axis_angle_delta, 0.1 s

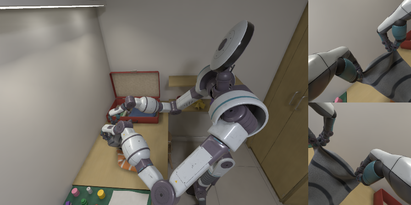R 799 -167 226, 28 5 -96, 94 19 28, 0, tips 20 49 153, 33 63 155, 7 57 152. L 777 20 248, 33 -9 -94, -91 22 -35, 0, tips 21 -49 154, 26 -68 155, 5 -62 155. Base. Camera 326 744 1056, 9 -82 -56, -100 -8 -6

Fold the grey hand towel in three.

right position: -2.2 -1.0 3.0; rotation: 0.30 -0.95 0.00 2.0; thumb: 0.5 2.8 -1.2; index: -0.5 -2.1 -0.9; middle: 0.0 -0.3 -0.2
left position: -2.0 -0.9 2.7; rotation: -0.15 -0.90 -0.41 1.2; thumb: 0.4 -2.9 -1.2; index: 0.3 2.0 -0.9; middle: 0.2 1.0 -0.5
base: 0.0 0.0 0.0
